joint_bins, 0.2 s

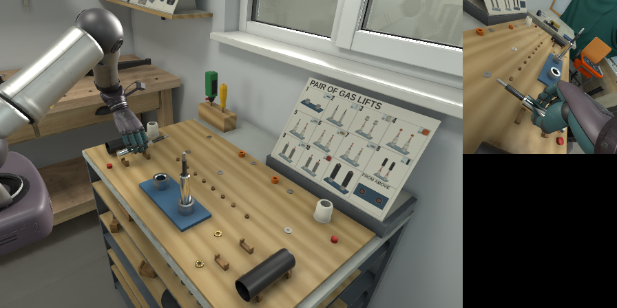R joints -14 61 43 85 117 -88 -10, 484 231 72, 12 -1 -99, -1 -100 0, 21, tips 16 30 124, 22 67 125, 5 66 125, -12 66 122, -28 63 109. Torso joints 718. Base. Camera 101 -680 629, 57 64 -52, 77 -64 5

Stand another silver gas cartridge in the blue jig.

124 114 122 155 116 136 166 18 127 127 129 128 128 128 128 128 128 128 126 128 128 128 128 128 128 128 128
